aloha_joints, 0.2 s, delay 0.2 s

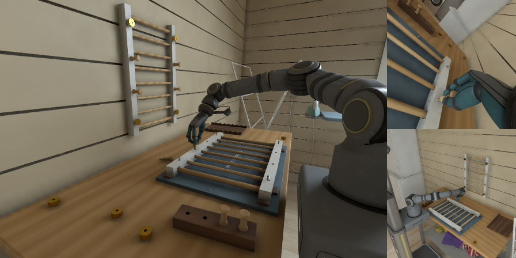R joints 66 71 67 68 -24 66 -89, 538 -166 79, 10 -1 -100, 34 94 3, 3, tips 13 31 105, 20 44 105, 5 49 105. Torso joints 576. Base. Camera 216 474 309, 45 -86 -24, -89 -46 0
[1.146, 1.242, 1.171, 1.193, -0.420, 1.149, -1.554, 0.04, 0.013, 0.031, 0.105, 0.020, 0.044, 0.105, 0.005, 0.049, 0.105, 0.576, 0.000, 0.000, 0.000]

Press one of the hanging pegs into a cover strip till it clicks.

[1.204, 1.245, 1.188, 1.278, -0.423, 1.065, -1.594, 0.00, 0.012, 0.039, 0.102, 0.020, 0.043, 0.104, 0.005, 0.043, 0.103, 0.576, 0.000, 0.000, 0.000]
